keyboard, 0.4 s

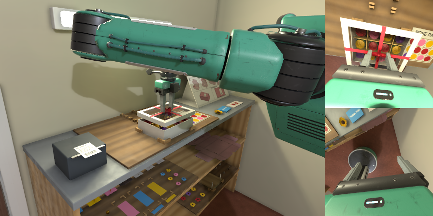R 577 122 1030, 0 100 0, 82 0 57, 110. L 32 285 808, 1 100 0, 67 -1 74, 41. Base. Camera 1195, 2 33 94, 100 -4 0

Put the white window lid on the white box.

L> a1 f7 x5
